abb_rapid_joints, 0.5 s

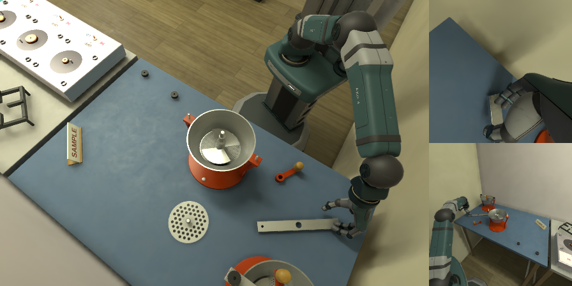R joints -56 43 63 51 -43, 442 554 35, 30 -29 -91, -2 95 -31, 42, tips 15 18 124, 21 75 126, 4 76 125. Torso joints 474. Camera 799 433 741, -26 -34 -90, -83 56 3
MoveAbsJ [-56.4,42.7,62.5,50.5,-42.8], vmax, fine, tool0;
g_MoveTo 42.1;
Set_thumb [15.5,18.3,124.3];
Set_index [20.7,75.3,125.6];
Set_middle [4.1,75.6,125.2];
Set_torso [473.6];

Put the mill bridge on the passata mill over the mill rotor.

MoveAbsJ [-56.2,50.2,49.5,56.2,-43.0], vmax, fine, tool0;
g_MoveTo 43.0;
Set_thumb [15.6,18.2,124.3];
Set_index [21.7,77.2,125.7];
